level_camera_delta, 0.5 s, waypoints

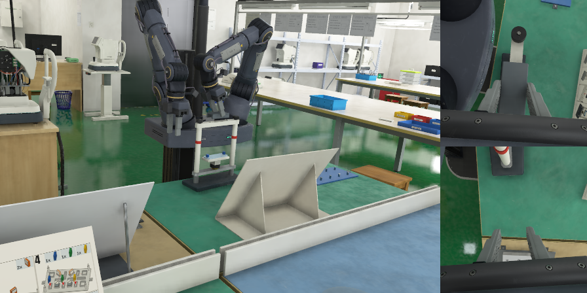R -150 377 1560, 0 100 0, 69 0 -72, 40. L 17 323 1727, 31 91 26, 65 0 -76, 40. Base. Camera 1389, 2 26 96, 100 -7 0

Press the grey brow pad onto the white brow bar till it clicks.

R499500500499500500500 L502518499500500500460
